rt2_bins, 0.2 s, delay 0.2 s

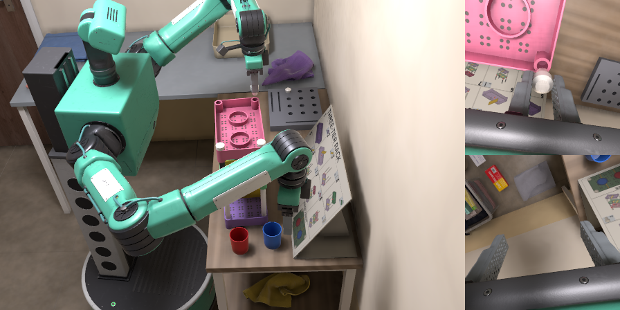R 636 -397 338, -1 0 -100, 6 100 0, 88. L 498 58 397, 0 1 -100, -19 98 1, 23. Base. Camera 677 -1195 1269, -15 72 -67, 99 15 -7

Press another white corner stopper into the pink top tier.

0 128 128 128 128 128 128 51 128 128 128 128 128 128 255 128 128 128
